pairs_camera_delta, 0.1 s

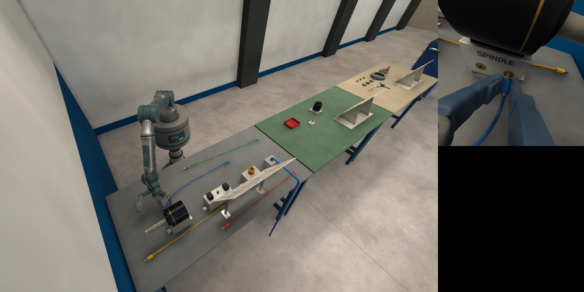R -307 413 1174, 43 90 -1, -83 39 -41, 15. Base. Camera 1196, 2 -69 -72

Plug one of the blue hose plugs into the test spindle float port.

position x=+1 y=+1 z=-2 rotation rx=-0.3 ry=+0.2 rz=-0.1 grip=-15 | base forward=+0 left=+0 turn_left=+0.0
